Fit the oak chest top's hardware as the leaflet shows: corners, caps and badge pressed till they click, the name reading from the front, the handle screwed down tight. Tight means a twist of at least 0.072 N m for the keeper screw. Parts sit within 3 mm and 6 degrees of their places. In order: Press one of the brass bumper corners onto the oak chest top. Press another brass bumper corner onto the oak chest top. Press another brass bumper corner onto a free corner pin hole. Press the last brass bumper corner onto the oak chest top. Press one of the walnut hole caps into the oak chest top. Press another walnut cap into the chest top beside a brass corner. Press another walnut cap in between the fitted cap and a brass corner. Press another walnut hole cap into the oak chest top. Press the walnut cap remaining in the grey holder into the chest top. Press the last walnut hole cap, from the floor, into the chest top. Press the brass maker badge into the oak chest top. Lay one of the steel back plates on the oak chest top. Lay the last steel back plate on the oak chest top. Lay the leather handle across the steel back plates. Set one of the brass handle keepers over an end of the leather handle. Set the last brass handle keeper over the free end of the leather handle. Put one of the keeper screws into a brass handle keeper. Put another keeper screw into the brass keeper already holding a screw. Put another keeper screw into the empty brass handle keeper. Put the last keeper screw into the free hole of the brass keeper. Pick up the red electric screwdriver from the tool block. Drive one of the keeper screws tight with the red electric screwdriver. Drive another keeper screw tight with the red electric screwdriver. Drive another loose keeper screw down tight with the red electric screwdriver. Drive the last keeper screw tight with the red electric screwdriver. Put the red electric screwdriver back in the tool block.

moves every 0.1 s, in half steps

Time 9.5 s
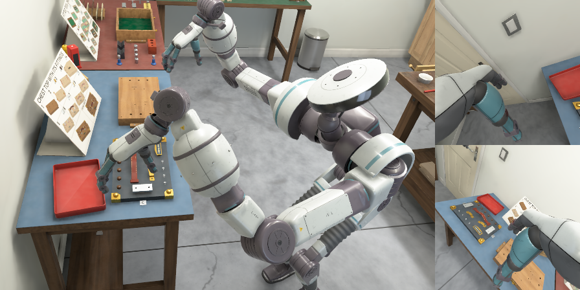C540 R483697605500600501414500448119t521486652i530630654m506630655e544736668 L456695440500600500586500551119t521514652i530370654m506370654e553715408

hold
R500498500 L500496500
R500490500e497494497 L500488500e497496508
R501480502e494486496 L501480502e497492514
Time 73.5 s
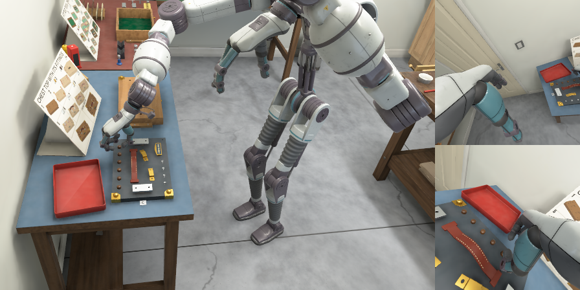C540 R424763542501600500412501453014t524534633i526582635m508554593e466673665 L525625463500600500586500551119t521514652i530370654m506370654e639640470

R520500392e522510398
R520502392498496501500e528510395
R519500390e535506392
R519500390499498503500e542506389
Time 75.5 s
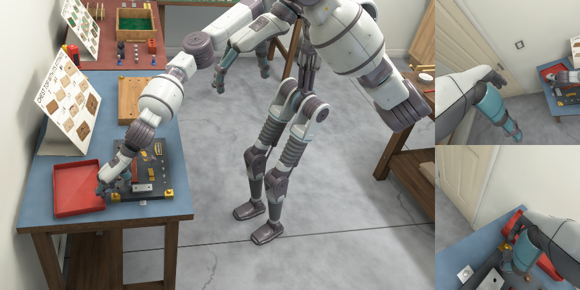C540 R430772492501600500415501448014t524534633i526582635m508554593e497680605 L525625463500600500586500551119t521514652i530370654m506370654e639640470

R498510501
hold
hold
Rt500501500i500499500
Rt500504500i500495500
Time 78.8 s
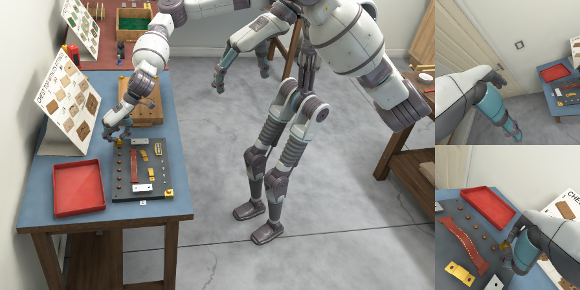C540 R421759556499600499414499448003t524540634i527572636m508556578e464670675 L525625463500600500586500551119t521514652i530370654m506370654e639640470

R483502615e498486605
R483502615e503486605
R483502615t502509496i502491495e508484603
R483504615t502510496i502490495e512484601
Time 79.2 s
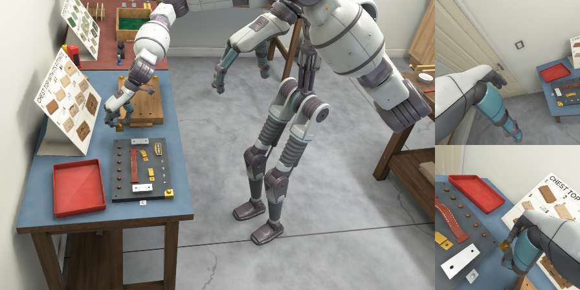C540 R418759580500600500414499448003t524540634i527571636m508556578e464668698 L525625463500600500586500551119t521514652i530370654m506370654e639640470

R484502613i502491495e515482598
R487504609i502490495e518484590
R486502597t501509496i501491496e520484578
R490506569t501510495i501490495e516488554
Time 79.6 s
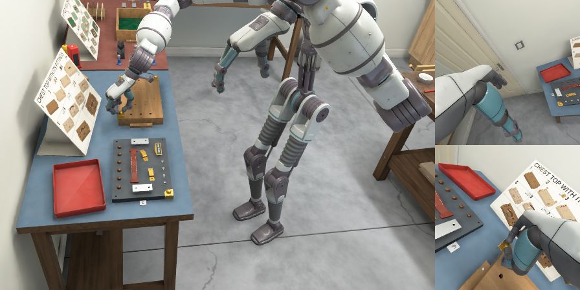C540 R415759602500600499414500448003t524540634i527571636m508556578e468664717 L525624463500600500586500551119t521514652i530370654m506370654e639640470

R494516544t501507496i501493496e510498528
R498512516t501508497e503502512
R497502503500502500500t501505498i501495497e501500502
hold
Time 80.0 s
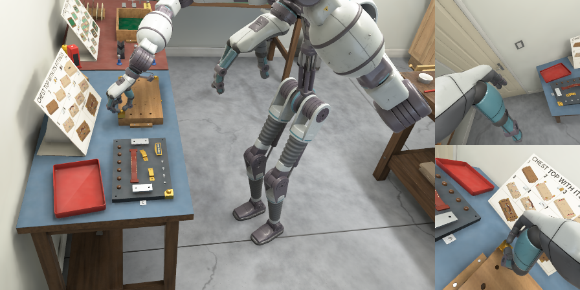C540 R415761606500600500414500449003t524540634i527571636m508556578e469664721 L525625463500600500586500551119t521514652i530370654m506370654e639640470

hold
hold
R500504500
R497502499497498499500
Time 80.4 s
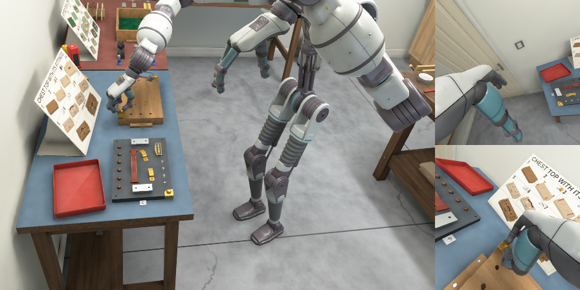C540 R415762606500600499414500449003t524540634i527571636m508556578e470664721 L525625463500600500586500551119t521514652i530370654m506370654e639640470

R497506499
R496506502496500500500
R497504499496500500500
R498504501496500500500
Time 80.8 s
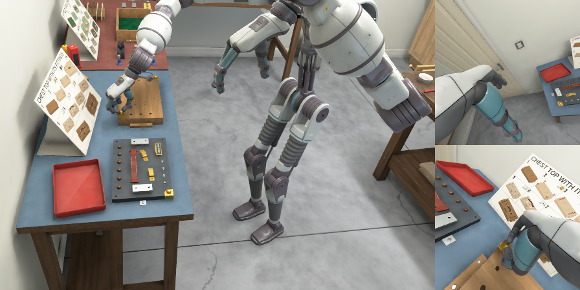C540 R414762605501600497415499448003t524540634i527571636m508556578e470665722 L525625463500600500586500551119t521514652i530370654m506370654e639640470

R499506498
R500508500497500499500
R502508499
R501508502
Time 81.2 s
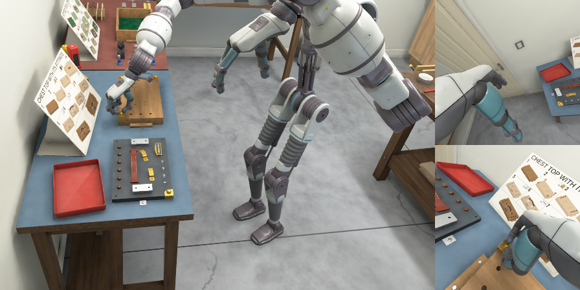C540 R414764605502600495415499448003t524540634i527571636m508556578e470666722 L525625463500600500586500551119t521514652i530370654m506370654e639640470

R501508502
R501508502
R502508499
R500510500
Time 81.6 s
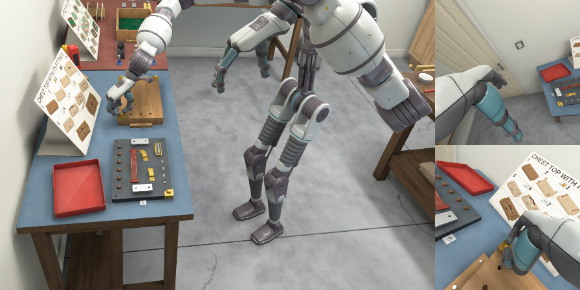C540 R414765605501600495415499448003t524540634i527571636m508556578e470666722 L525625463500600500586500551119t521514652i530370654m506370654e639640470

Rt501507497i501494497
Rt501508497i501493497
Rt501509496
Rt500507497i501494497
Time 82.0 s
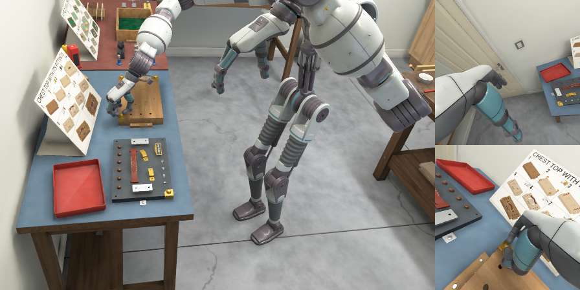C540 R414767606502600495415499448003t524540634i527571636m508556578e471667721 L525625463500600500586500551119t521514652i530370654m506370654e639640470

hold
R500498500t501508496i502493496
R500502500t501510496i501491496
R500508500t501507497i501494497
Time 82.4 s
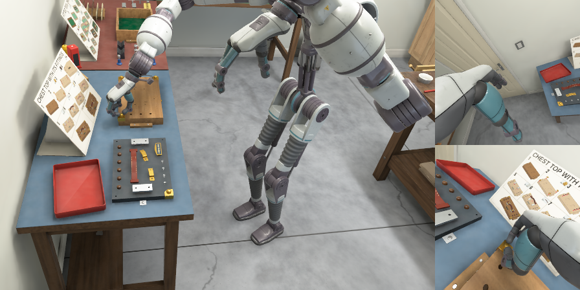C540 R414767606501600495415499448003t524540634i527571636m508556578e471667721 L525625463500600500586500551119t521514652i530370654m506370654e639640470

R500512500t501506497i501495497
R500510500
R500512500t501507497i501494497
Rt501508497
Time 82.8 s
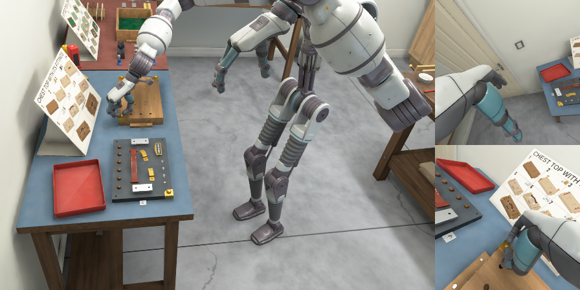C540 R414768606501600495415498448003t524540633i527571635m508556578e471668721 L526625464500600500586500551119t521514652i530370654m506370654e639640470

R500512500t501509497i501493497
Rt501510496i501492496
R500510500t501505498i501496498
R500504500t500500501i500499500
R500496500t500499500i500501500
R499486498
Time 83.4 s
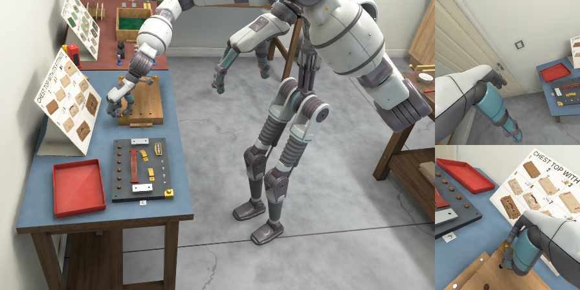C540 R414768606502600495415499448004t524540633i527571635m508556578e471668721 L525625463500600500586500551119t521514652i530370654m506370654e639640470

R503476492
R512472482t500498500i499504500m500499504e492484492
R529482460t500495500i499508500m500500507
R543492432502500499500t500493501i499509500m500500507
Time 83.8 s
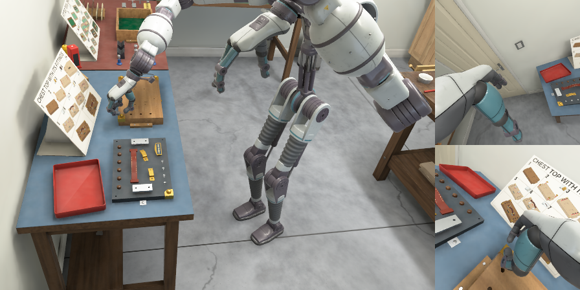C540 R417763601501600495415498448008t524537633i526576635m508555582e470666720 L525625464500600500586500551119t521514652i530370654m506370654e639640470

R553500415t500496500m500500508
R558502406503500501500t500499500m500500507e486520430
R558502406t500501500m500499506e485518424
R558500406t500501500e488518420
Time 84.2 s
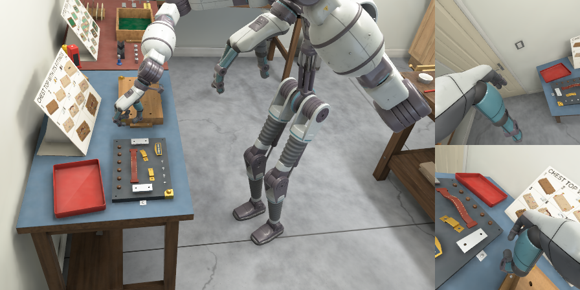C540 R429763582501600496414499448014t524534633i526582635m508555591e467670706 L525625463500600500586500551119t521514652i530370654m506370654e639640470

R560502410503500501500e493522421
R559500408e496522417
R559502408e499522414
R559504408e501520413
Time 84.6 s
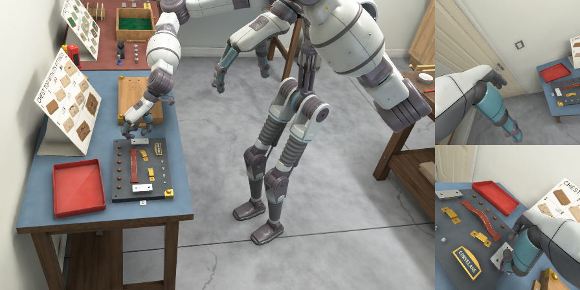C540 R441763563501600497414499448014t524534633i526582635m508554592e466675688 L525625463500600500586500551119t521514652i530370654m506370654e639640470

R561502407e503520410
R561500407503500501500e509520407
R559500408e513518406
R558500406e516516404
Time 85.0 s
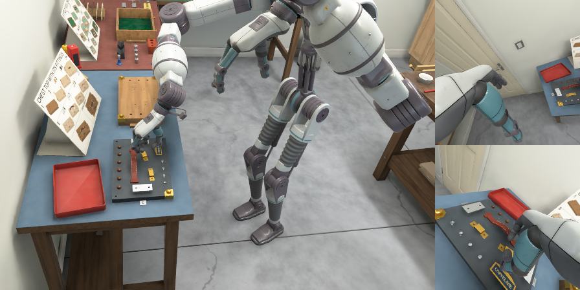C540 R454763543501600498414500448014t524534633i526582635m508554592e467679669 L525625463500600500586500551119t521514652i530370654m506370654e639640470

R559504408e521516405
R559502408501500502500e525514405
R559500408e529512403
R562502409e535512403
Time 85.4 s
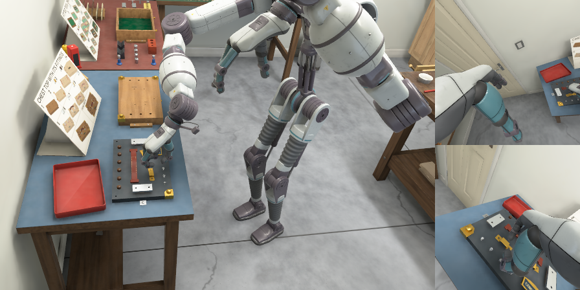C540 R466764524500600499414500448014t524534633i526582635m508554592e473682649 L525625463500600500586500551119t521514652i530370654m506370654e639640470

R559502413501500502500e538512408
R552504417e540510414
R542512435500500500500e536512431
R528514458500500500500
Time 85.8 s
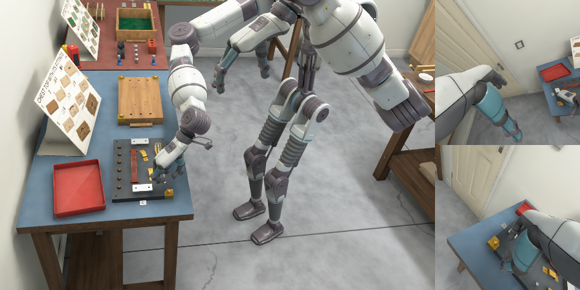C540 R477765506500600500414500448014t524534633i526582635m508554592e481684631 L525625463500600500586500551119t521514652i530370654m506370654e639640470

R513512479
R506508493
hold
hold
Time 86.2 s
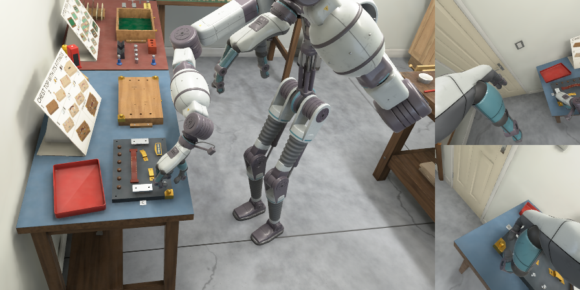C540 R479767504500600500414500449014t524534633i526582635m508554592e483685628 L525625463500600500586500551119t521514652i530370654m506370654e639640470

R500500500
R498504494
R492510486
R490518482
